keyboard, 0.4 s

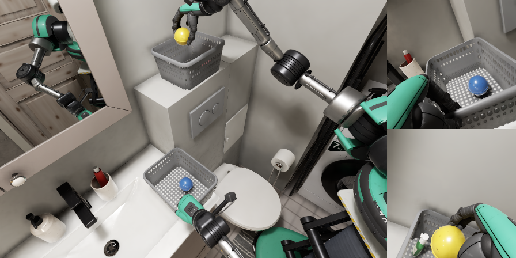R -53 302 744, -30 95 11, -59 -27 76, 52, tips 15 13 124, 24 81 125, 6 80 125, -10 42 56, -22 42 51. L -42 735 315, 1 95 33, 76 20 -62, 0, tips 16 -36 125, 26 -49 125, 6 -52 125, -10 -43 56, -22 -42 51. Camera 1678, -4 72 69, 100 5 0

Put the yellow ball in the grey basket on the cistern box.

R> d17 f10 w70 i1 e6 j1 x15 L> x1
